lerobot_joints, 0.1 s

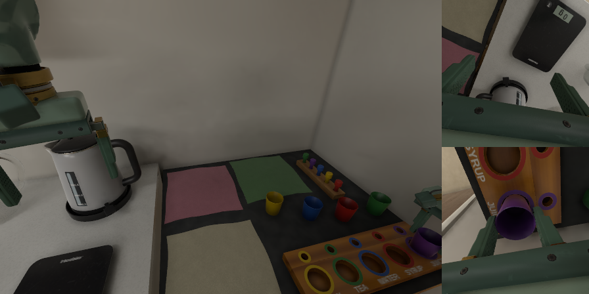R joints 40 130 -77 109 -77 55 -118, 171 -624 943, 0 0 -100, 97 -24 0, 50. L joints 134 19 -98 89 -96 116 -150, 453 58 1183, 0 0 -100, 0 100 0, 110. Torso joints 302. Base. Head -28 30. Camera 160 -43 1363, 76 -41 -50, -47 -88 0
{"right_j1.pos": 40.0, "right_j2.pos": 129.9, "right_j3.pos": -77.4, "right_j4.pos": 109.2, "right_j5.pos": -77.2, "right_j6.pos": 55.5, "right_j7.pos": -117.8, "right_grip.pos": 46, "left_j1.pos": 133.8, "left_j2.pos": 18.8, "left_j3.pos": -98.3, "left_j4.pos": 88.6, "left_j5.pos": -95.6, "left_j6.pos": 115.9, "left_j7.pos": -149.9, "left_grip.pos": 100, "t1.pos": 302.1, "forward.pos": 0.0, "left.pos": 0.0, "turn_left.pos": 0.0, "pan.pos": -28.0, "tilt.pos": 30.0}

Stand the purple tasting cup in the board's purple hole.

{"right_j1.pos": 40.0, "right_j2.pos": 129.9, "right_j3.pos": -77.5, "right_j4.pos": 109.3, "right_j5.pos": -77.2, "right_j6.pos": 55.4, "right_j7.pos": -117.7, "right_grip.pos": 58, "left_j1.pos": 133.8, "left_j2.pos": 18.9, "left_j3.pos": -98.3, "left_j4.pos": 88.6, "left_j5.pos": -95.6, "left_j6.pos": 115.9, "left_j7.pos": -149.9, "left_grip.pos": 100, "t1.pos": 302.1, "forward.pos": 0.0, "left.pos": 0.0, "turn_left.pos": 0.0, "pan.pos": -28.0, "tilt.pos": 30.0}
